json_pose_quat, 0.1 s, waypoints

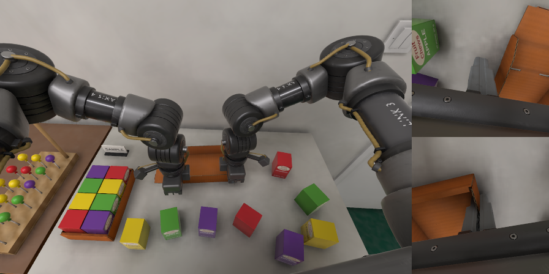R 432 -157 17, 0 0 -100, -99 13 0, 2. L 414 27 42, 0 0 -100, 99 -13 0, 0. Base. Head -10 47. Camera 129 -14 582, 67 -12 -73, -18 -98 0
{"right": {"position": [0.432, -0.157, 0.017], "rotation": [0.001, -0.660, 0.752, -0.002], "gripper": 0.002}, "left": {"position": [0.414, 0.027, 0.042], "rotation": [0.000, 0.750, 0.661, 0.000], "gripper": 0.000}, "base": [0.000, 0.000, 0.000], "head": [-0.177, 0.822]}

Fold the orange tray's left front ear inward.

{"right": {"position": [0.432, -0.157, 0.014], "rotation": [0.000, -0.660, 0.751, -0.002], "gripper": 0.000}, "left": {"position": [0.423, 0.033, 0.037], "rotation": [0.000, 0.739, 0.674, 0.001]}, "base": [0.000, 0.000, 0.001]}
